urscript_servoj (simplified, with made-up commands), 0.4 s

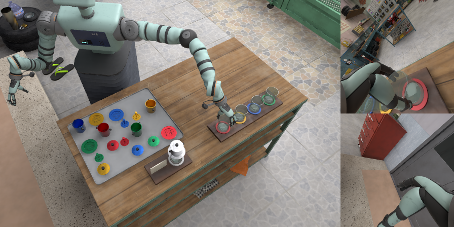R joints 14 22 21 137 65 -132 66, 425 -366 794, 0 0 -100, 94 -33 0, 81, tips 13 -10 103, 18 89 104, 3 90 105. L joints 57 99 -68 61 96 -53 70, 476 751 838, 0 0 -100, -44 -90 0, 58, tips 12 -5 105, 17 -79 107, 4 -73 106. Torso joints 147. Base. Camera 1236 559 1961, -57 -6 -82, -12 99 0
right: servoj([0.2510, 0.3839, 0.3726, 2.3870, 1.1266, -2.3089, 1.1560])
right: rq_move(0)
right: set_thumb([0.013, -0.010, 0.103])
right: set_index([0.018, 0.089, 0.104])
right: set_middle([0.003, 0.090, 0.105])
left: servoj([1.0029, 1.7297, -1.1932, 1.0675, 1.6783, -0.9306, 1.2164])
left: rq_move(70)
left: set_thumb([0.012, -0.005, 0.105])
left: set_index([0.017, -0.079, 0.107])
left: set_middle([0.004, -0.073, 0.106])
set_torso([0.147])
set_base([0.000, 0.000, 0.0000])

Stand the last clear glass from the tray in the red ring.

left: servoj([1.0038, 1.7294, -1.1928, 1.0662, 1.6794, -0.9319, 1.2152])
left: rq_move(0)
left: set_thumb([0.013, 0.030, 0.090])
left: set_index([0.018, -0.109, 0.090])
left: set_middle([0.003, -0.108, 0.093])
set_base([0.000, 0.000, -0.0001])
